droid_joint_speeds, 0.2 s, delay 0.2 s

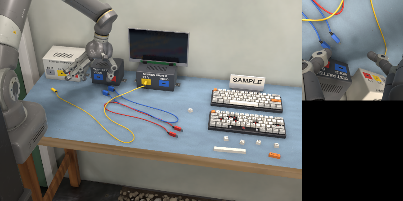R joints -10 51 -31 91 -123 -71 42, 613 -70 907, -14 18 -97, -50 83 23, 85, tips 0 -62 176, 30 122 160, 0 46 175, -30 119 162. Torso joints 815. Camera -733 -653 1822, 79 20 -58, 24 -97 0

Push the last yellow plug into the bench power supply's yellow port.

[-0.48, -0.13, 0.05, 0.30, -0.14, 0.50, -0.38, 0.66, 0.000, 0.029, -0.015, 0.000, 0.000, 0.000, 0.000, -0.034, -0.001, 0.000, 0.000, 0.000, 0.000]
